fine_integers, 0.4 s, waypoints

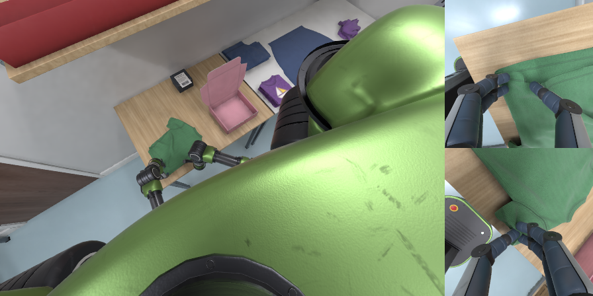R 337 -41 832, 41 -11 -91, 78 -48 41, 0, tips 0 -7 146, 12 4 147, -12 4 147. L 394 173 821, 0 0 -100, 96 -29 0, 32, tips 0 26 145, 12 -23 146, -12 -24 147. Base. Camera 74 -29 1709, 26 -18 -95, -56 -83 0
33737,-4073,83228,24240,14018,4403,0,0,-740,14583,1151,434,14731,-1152,404,14702,39433,17256,82095,25194,18730,-9,3232,0,2628,14547,1152,-2272,14627,-1152,-2355,14653,0,0,0

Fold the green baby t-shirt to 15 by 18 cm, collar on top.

33731,-4077,83229,24239,14017,4406,0,0,1955,13015,1151,-1744,13544,-1151,-1651,13624,38314,17607,83248,25195,18735,-13,2126,0,1768,14271,1152,-1680,14430,-1152,-1666,14448,-1,-2,1
